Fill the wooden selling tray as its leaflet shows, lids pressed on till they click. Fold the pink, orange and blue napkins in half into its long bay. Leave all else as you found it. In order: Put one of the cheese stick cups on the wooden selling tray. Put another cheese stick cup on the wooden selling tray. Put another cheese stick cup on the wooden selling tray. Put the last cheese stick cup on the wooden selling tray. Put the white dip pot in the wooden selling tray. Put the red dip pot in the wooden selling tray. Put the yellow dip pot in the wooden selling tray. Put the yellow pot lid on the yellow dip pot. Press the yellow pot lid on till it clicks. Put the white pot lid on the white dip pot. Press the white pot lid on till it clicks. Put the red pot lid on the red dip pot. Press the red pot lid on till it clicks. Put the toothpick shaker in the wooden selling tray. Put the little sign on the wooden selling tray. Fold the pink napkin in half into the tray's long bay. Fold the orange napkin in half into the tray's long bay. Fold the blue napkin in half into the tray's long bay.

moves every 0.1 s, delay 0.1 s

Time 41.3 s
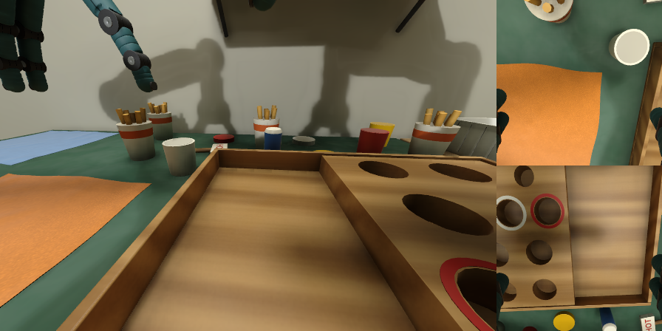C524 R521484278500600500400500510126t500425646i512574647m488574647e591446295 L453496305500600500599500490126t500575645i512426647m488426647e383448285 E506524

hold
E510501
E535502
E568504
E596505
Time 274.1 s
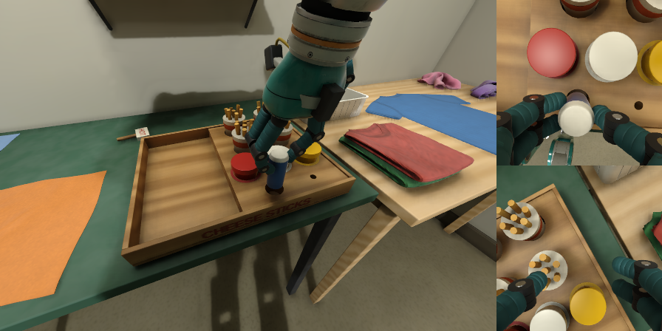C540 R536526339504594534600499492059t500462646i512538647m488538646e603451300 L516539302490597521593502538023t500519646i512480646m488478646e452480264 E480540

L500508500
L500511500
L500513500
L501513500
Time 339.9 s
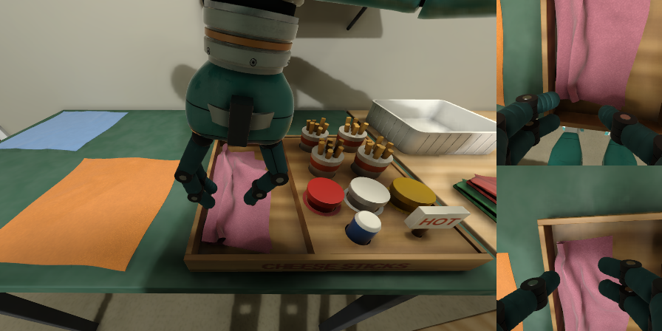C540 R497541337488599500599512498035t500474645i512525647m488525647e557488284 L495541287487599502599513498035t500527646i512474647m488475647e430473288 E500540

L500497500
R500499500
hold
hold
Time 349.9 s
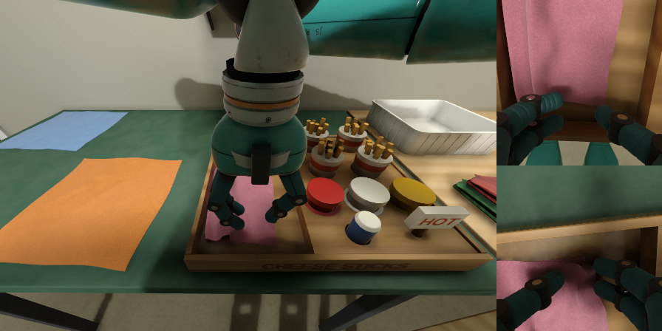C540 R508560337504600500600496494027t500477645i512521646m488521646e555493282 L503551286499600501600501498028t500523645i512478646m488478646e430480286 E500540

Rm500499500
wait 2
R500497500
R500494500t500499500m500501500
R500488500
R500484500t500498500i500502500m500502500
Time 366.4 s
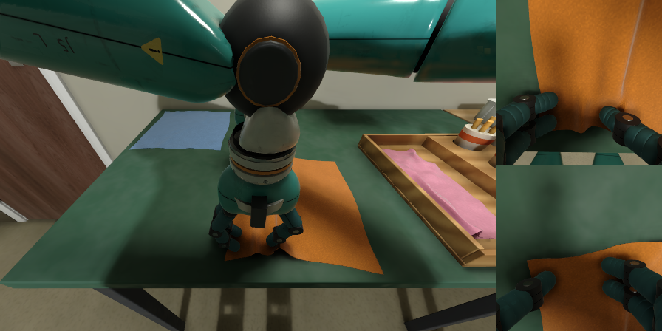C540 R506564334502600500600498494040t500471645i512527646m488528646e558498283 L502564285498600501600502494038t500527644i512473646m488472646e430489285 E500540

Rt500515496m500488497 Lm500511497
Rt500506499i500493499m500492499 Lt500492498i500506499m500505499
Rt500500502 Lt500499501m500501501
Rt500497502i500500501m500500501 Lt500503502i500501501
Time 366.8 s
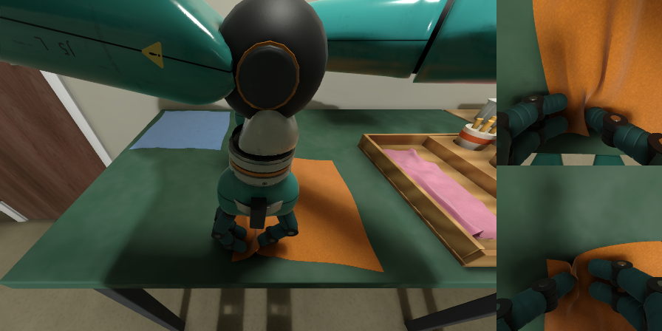C540 R506565334502600500600498494012t500486641i512515644m488516644e558498283 L501565285498600501600503495015t500515641i512482644m488483644e430489285 E500540

Rt500496502i500503501m500503501 Lt500504503i500499502m500497502
Rt500493502i500507502m500506502 Lt500507503i500496502m500495502
Rt500491502i500508502m500508502 Lt500509503i500494502m500493502
Rt500491502i500508502 Lt500510503m500493502
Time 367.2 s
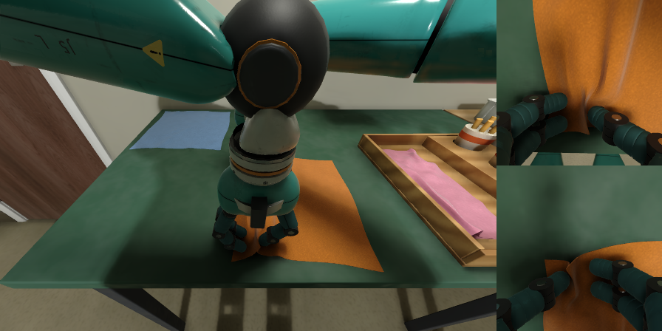C540 R506565334502600500600498494020t500482644i512518645m488519645e558498283 L501565285497600501600503495019t500517643i512481645m488482645e431489285 E500540

Rt500492502i500507502m500506502 L500503500t500511503i500493502m500493502
Rt500493501i500506501m500505501 Lt500511503i500493502m500493502
Rt500494501i500506501m500505501 Lt500512502m500493501
Rt500495501 Lt500512502i500493501m500493501
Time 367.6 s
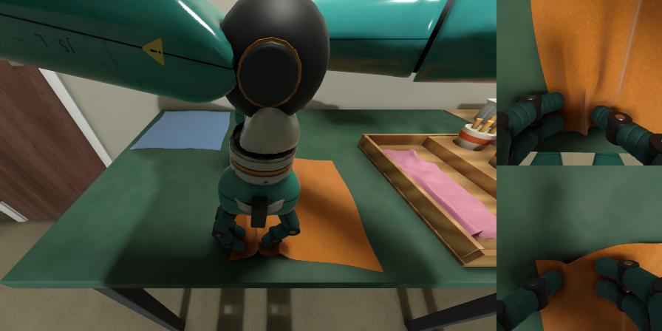C540 R506564334502600500600498494032t500474645i512523646m488523646e558498283 L502564285498600501600502494026t500521644i512478646m488478646e431489285 E500540

Ri500505501m500504501 Lt500512502m500493501
Rt500502501i500500501m500500501 Lt500506502i500497501m500496501
Rt500505499i500496499m500496499 Lt500496500i500504500m500504500
Rt500512496i500490497m500490497 Lt500488497i500510498m500510498
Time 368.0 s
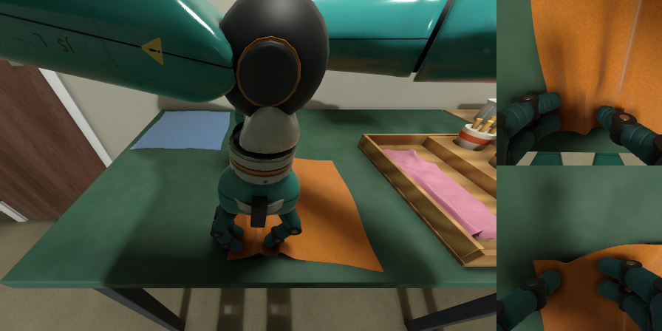C540 R506564334502600500600498494034t500474646i512525647m488524647e558498283 L502564285498600501600502494032t500524645i512476646m488475646e430489285 E500540

Rt500518494i500485496m500485496 Lt500483494i500514496m500514496
Li500514496
Rt500507498 Lt500493498m500508498
Rt500500501i500497500m500498500 Lt500501502i500506500m500501501
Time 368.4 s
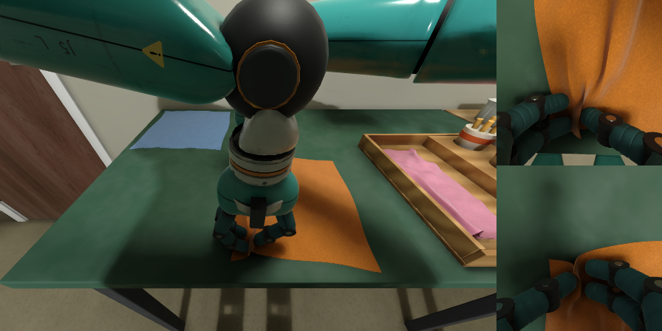C540 R506565334502600499600498494003t500491640i512511643m488510643e558498283 L501565285497600501600503495005t500508640i512486643m488488643e431489285 E500540

Rt500486505i500511503m500511503 Lt500505503i500501501m500498502
Lt500505503i500500502m500497502
Rm500510503 Lt500504503i500499502m500497502
Rt500494502 Lt500504503m500496502
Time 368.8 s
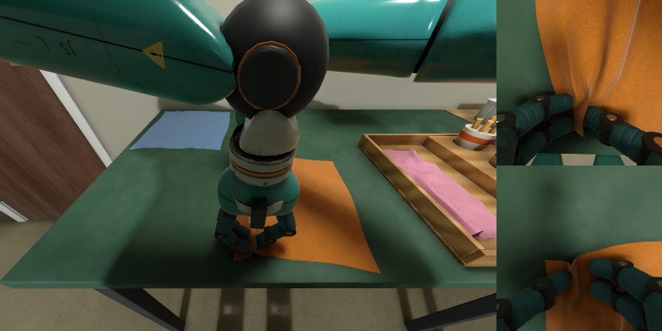C540 R506564334502600500600498494022t500480644i512520646m488519646e558498283 L501565285497600501600503495008t500512643i512486645m488487644e431489285 E500540

Rt500495502i500502501
R500500500m500503501 L500500500500500500500m500498501
Rt500495502 Li500500501
Lt500503501
Rt500495501m500501500 Lm500500501
Lt500502501
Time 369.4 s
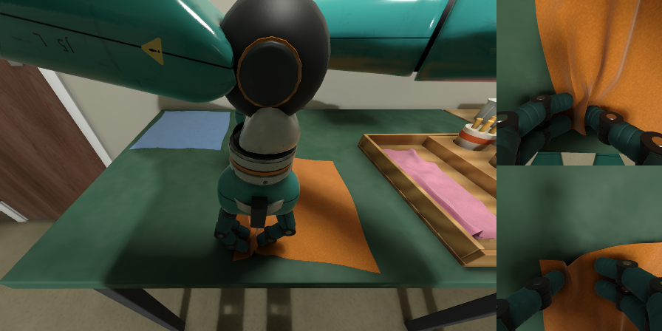C540 R506564334502600500600498494028t500477646i512522647m488522647e558498283 L501564285497600501600503495010t500513644i512486646m488485646e430489285 E500540

Rt500497501i500499500m500499500
R500502500 L500502500t500502501
R500503500t500500501 Lt500503501i500498500m500499500
Rt500508497i500494498m500494498 Lt500504502i500498501m500499501
Rt500514495i500489497m500489497 Lm500498501
Rt500518493i500487496m500486495 Lt500505502i500497501
Rt500512495 Lt500506502
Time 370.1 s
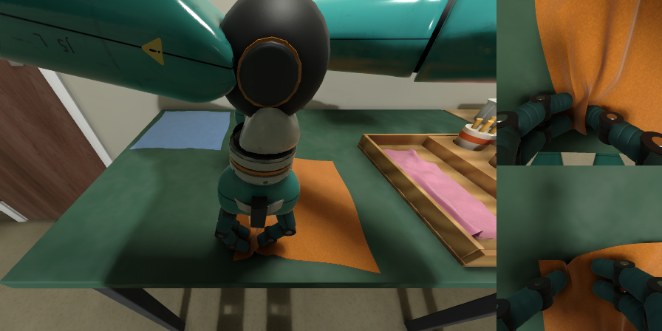C540 R506565334502600500600498494018t500482644i512517645m488519646e558498283 L501564285497600501600503494010t500513644i512486646m488486646e431489285 E500540

Rt500509498i500492498m500491498 Lt500507502m500498501
Rt500503500i500496499m500496500 Lt500505502i500498501
Rt500504499i500495499m500496499 Lt500500501i500501500m500501500
Rt500505499i500495499m500495499 Lt500495499i500504499m500504499
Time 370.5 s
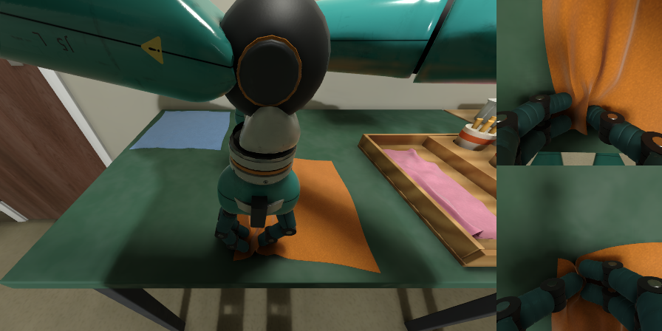C540 R506565334502600500600498494000t500494641i512508643m488508643e558498283 L501564285497600501600503494011t500514644i512485646m488485646e431489285 E500540

Rt500503500i500497500m500497500 Lt500491497i500508498m500507498
Rt500500501i500499501m500499501
Rt500499502i500500501m500500501 Lt500496499i500506499
Rt500504499i500495499m500495499 Lt500494497i500509497m500507497
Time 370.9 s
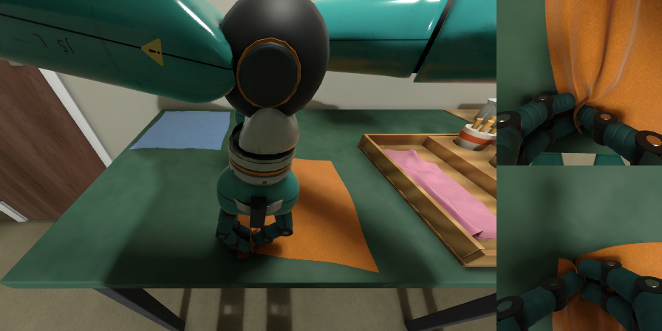C540 R506565334502600500600498494000t500494642i512508644m488508644e558498283 L501564285497600501600503495000t500506642i512489645m488491645e431489285 E500540

Rt500509496i500492497m500492497 Lt500491496i500511496m500509497
Rt500510496i500491497m500491497 Lt500491496
Lt500491496
Ri500491497 Li500510496m500508497
Rt500510495i500490496m500491496 Lt500491496
Rt500511495m500490496
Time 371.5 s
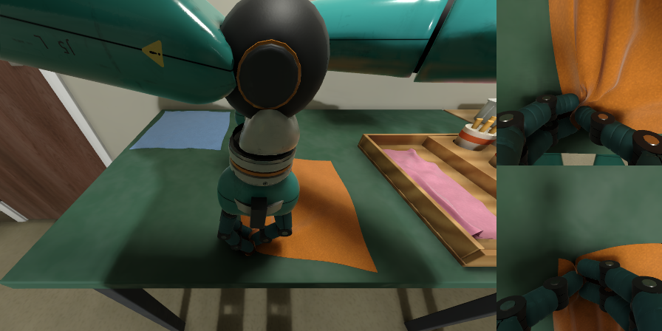C540 R506565334502600500600498494000t500495643i512507645m488506645e558498283 L501565285497600501600503495000t500505642i512491645m488493645e431489285 E500540

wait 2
R500500500 L501499500t500490495
R500497501 L501496501
R500490501i500489496 L501490501
R501483500 L501483500
R502477499500500501500m500490496 L501478499
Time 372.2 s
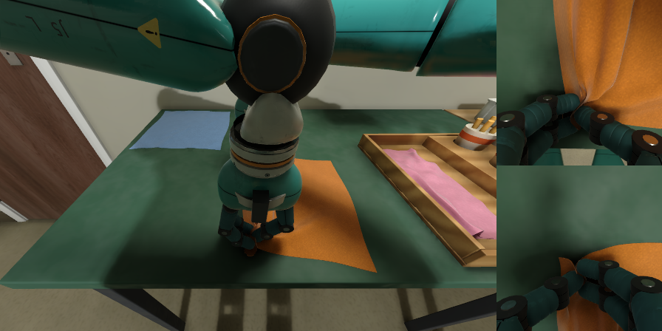C540 R506560334502600500600498494000t500495643i512506645m488506645e559496284 L502560285497600501600503495000t500504642i512492645m488493644e430486286 E500540

R502474499500499502500t500512494 L502474500
R502472500500499503500m500489495 L502472500500499500500
R501472500500499503500 L502472500
R501472500500499503500 L502471500499499500500
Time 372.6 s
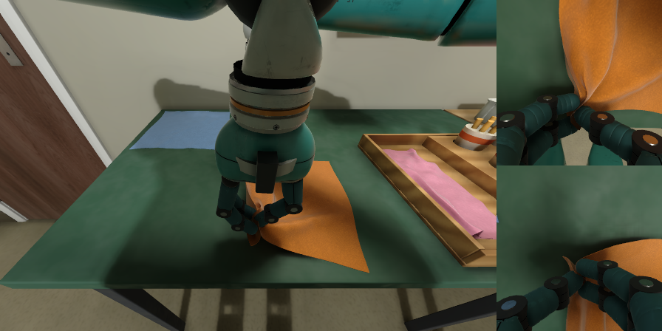C540 R507550334499600500600501495000t500495643i512505645m488506645e563493285 L502550285498600502600502496000t500504642i512492645m488493644e430482287 E500540

R501472500499499504500 L502471500
R502472500499500503500 L502472500500499500500
R501472500500499503500 L502472500500499499500
R501472500500499503500e505492502 L502472500
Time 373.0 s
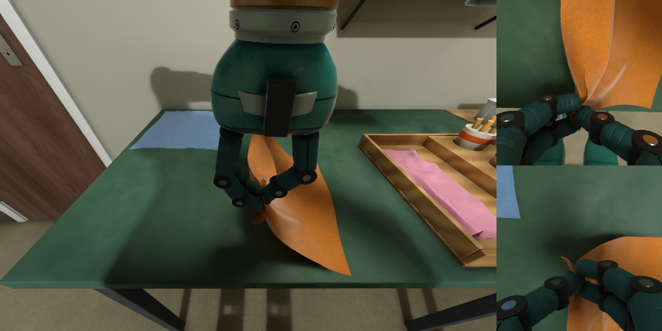C540 R507536334493600500600507496000t500495643i512505645m488506645e567487287 L503536285498600501600502497000t500504642i512492645m488493644e430473289 E500540

R501472500500499504500 L502472500
R502471501500499503500 L502472500500499500500
R501471501500499503500 L502471500
R500472500499499503500 L501471500
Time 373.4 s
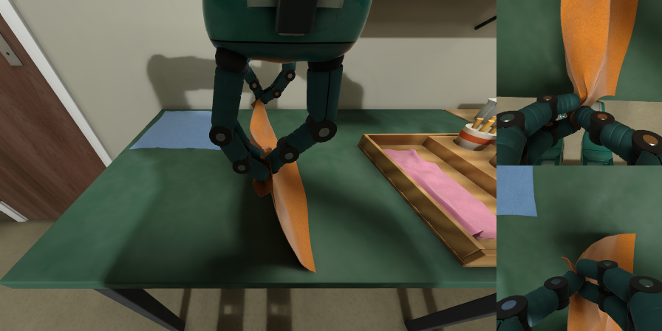C540 R508523335488599500599512498000t500495643i512505645m488506645e569482288 L504523285499600501600501498000t500504642i512492645m488493644e431466289 E500540

R501472500499499503500 L501472500499499500500
R501472500500500503500 L502472500
R501472500500500504500e507481502 L502472500500499500500
R501473500500499503500e506480502 L501473500
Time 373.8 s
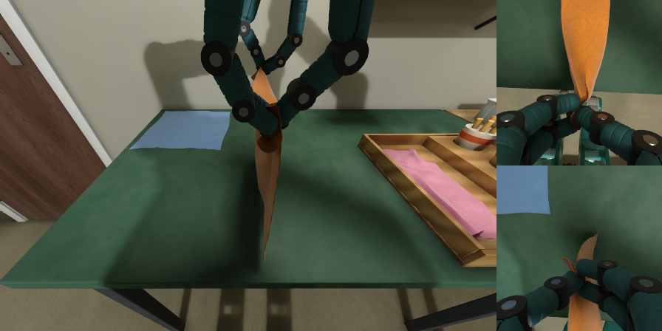C540 R508511335483599500599517499000t500495643i512505646m488506645e571476289 L505511285499600501600501499000t500504642i512492645m488493644e432459289 E500540

R501476500500499503500 L501476500
R500483500 L501483501
R500488501500500501500e502490500 L500489501
R500494500e502492500 L500494500
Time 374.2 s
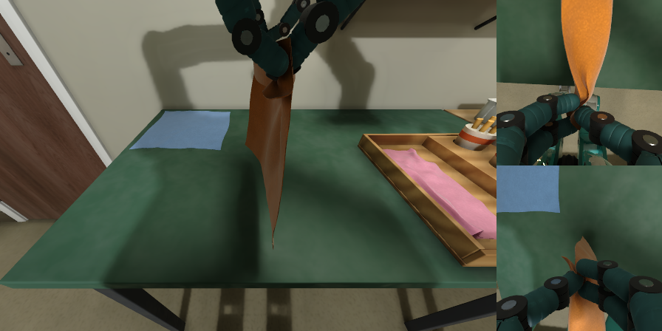C540 R508503335480598500598520500000t500495643i512505646m488506645e572471289 L505503286499600501600501500000t500504642i512492645m488493644e432455289 E500540

L500497500500499499500
hold
L500501500500500500500
hold
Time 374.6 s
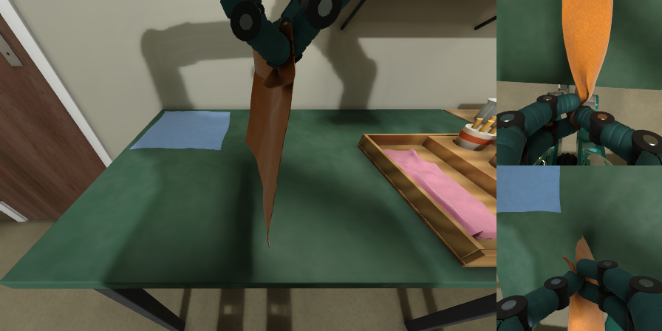C540 R508502335480598500598520499000t500495643i512505646m488506645e572469289 L505502286500600501600500500000t500504642i512492645m488493644e432454289 E500540

hold
hold
hold
hold
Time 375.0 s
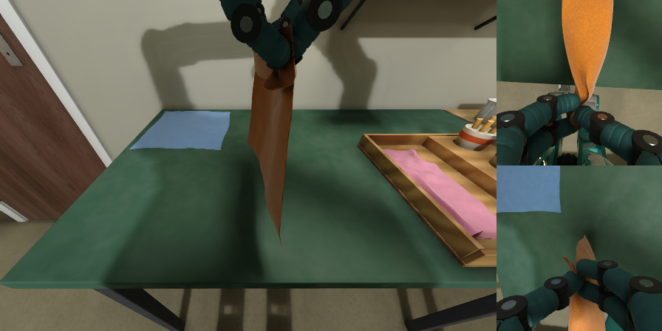C540 R508502335480598500598520499000t500495643i512505646m488506645e572469289 L505503286500600501600500500000t500504642i512492645m488493644e432454289 E500540

hold
hold
hold
hold
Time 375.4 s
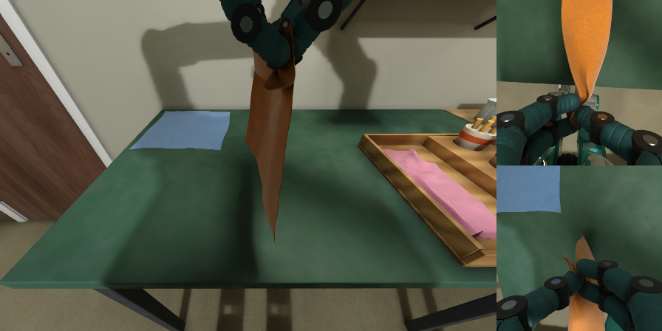C540 R508502335480598500598520499000t500495643i512505646m488506645e572469289 L505503286500600501600500500000t500504642i512492645m488493644e432454289 E500540

hold
hold
hold
hold
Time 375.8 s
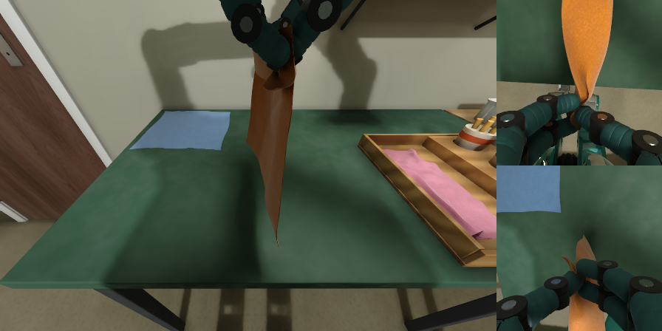C540 R508502335480598500598520499000t500495643i512505646m488506645e572469289 L505503286500600501600500500000t500504642i512492645m488493644e432454289 E500540

hold
hold
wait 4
B500499500
B500496500
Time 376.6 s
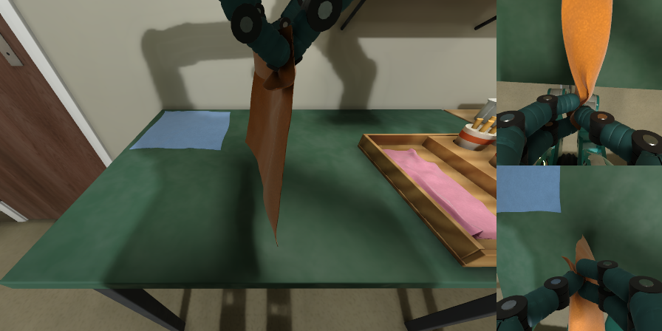C540 R508502335480598500598520499000t500495643i512505646m488506645e572469289 L505503286500600501600500500000t500504642i512492645m488493644e432454289 E500540

B500492500
B500487500
B500483500
B500480500
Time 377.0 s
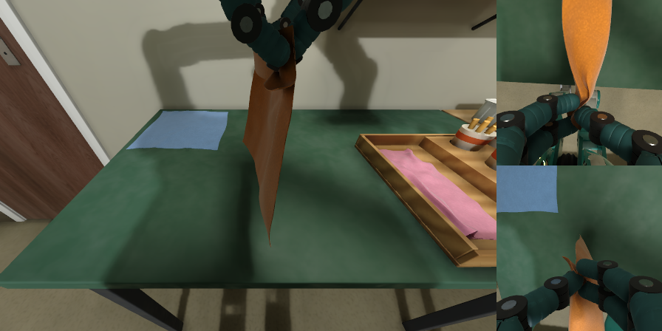C540 R507500334480598500598520499000t500495643i512505646m488506645e572467288 L504500285500600501600500500000t500504642i512492645m488493644e432451289 E500540

B501477500
B501474500
B500471500
B500469499
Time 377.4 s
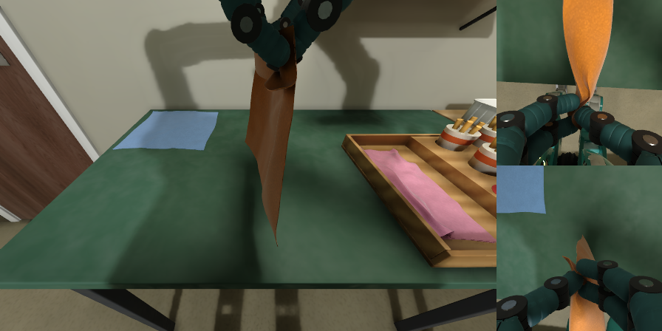C541 R509507334480598500598520500000t500495643i512505646m488506645e573475289 L506508285500600501600500501000t500504642i512492645m488493644e433459288 E500540

B500466499
B500464500
B501463500
B501463500
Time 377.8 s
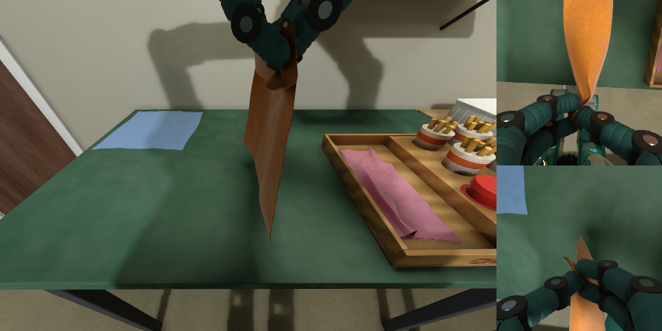C541 R512504333480598500598520499000t500495643i512505646m488506645e576471287 L509504284500600501600500500000t500504642i512492645m488493644e436456287 E500540

B501462500
B500461500
B500462500
B500462500
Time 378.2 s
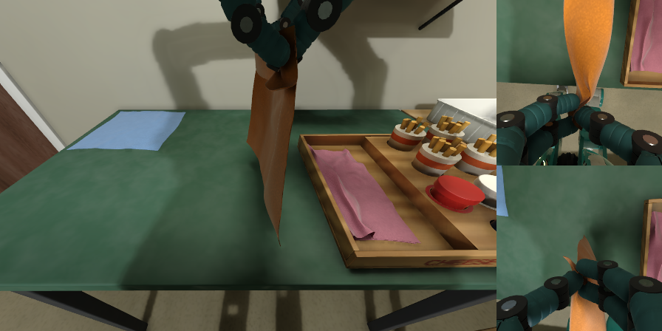C540 R510503336480598500598520499000t500495643i512505646m488506645e574470290 L507503287500600501600500500000t500504642i512492645m488493644e434455291 E500540

B501463500
B501465499
B500467499
B500469500
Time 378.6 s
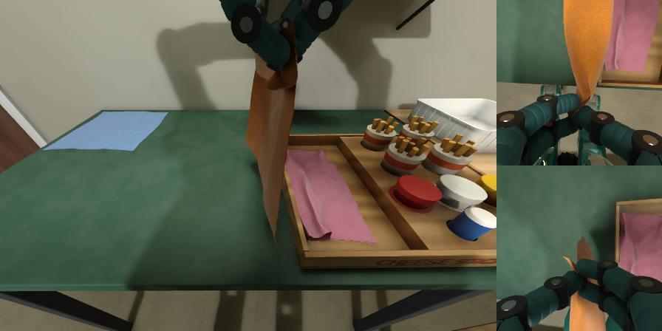C540 R509500337480598500598520500000t500495643i512505646m488506645e573467291 L506500288499600501600501500000t500504642i512492645m488493644e433451291 E500540

B500472500
B500474500
L499500501 B501477500
B501481500
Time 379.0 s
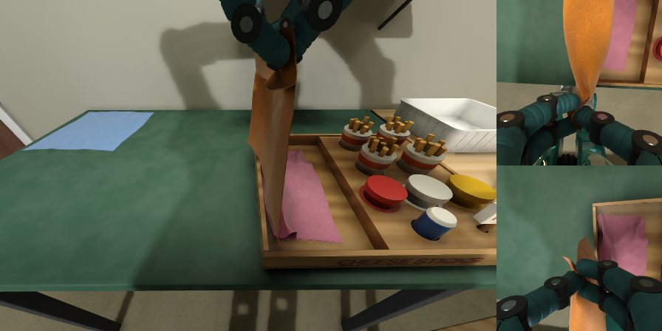C540 R509503332480598500598520500000t500495643i512505646m488506645e574470287 L507503283499600501600501500000t500504642i512492645m488493644e433455286 E500540

B500485500
B500488500
B500492500
B500496500
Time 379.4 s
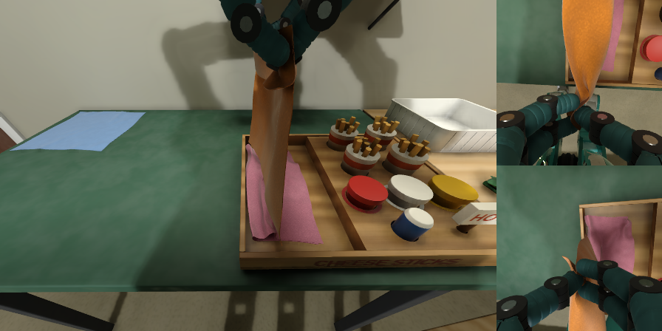C540 R509505328480598500598520498000t500495643i512505646m488506645e573472282 L506505279499600501600501499000t500504642i512492645m488493644e432456284 E500540

hold
hold
hold
hold
